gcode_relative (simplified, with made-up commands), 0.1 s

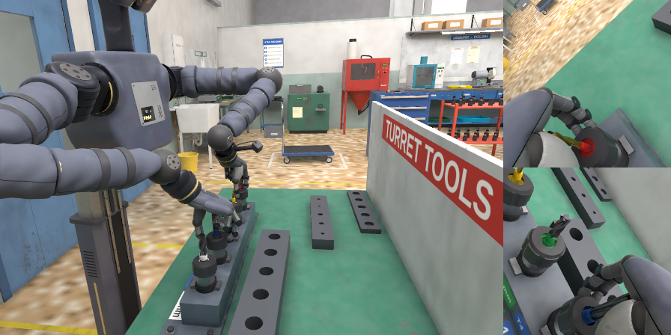R 369 -178 119, 0 0 -100, 76 65 0, 43, tips 15 17 124, 24 74 125, 6 75 125, -10 43 56, -22 42 51. L 332 119 120, 0 0 -100, 0 -100 0, 42, tips 15 -17 124, 24 -74 126, 6 -74 125, -10 -43 56, -22 -41 51. Base. Camera 646 -811 494, -27 92 -29, 96 27 -4

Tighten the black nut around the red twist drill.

T1 G91 G1 X0.6 Y0.1 Z0.5 A0.0 B0.0 C0.2 S29.9
T1 M100 (thumb) 0.0 -7.1 1.0
T1 M100 (index) 0.5 3.0 0.5
T1 M100 (middle) 0.0 3.5 1.0
T2 G91 G1 X0.0 Y0.0 Z0.3 A0.0 B0.0 C0.3 S29.2
T2 M100 (thumb) 0.0 7.1 1.0
T2 M100 (index) 0.5 -4.1 0.5
T2 M100 (middle) 0.0 -3.5 0.5
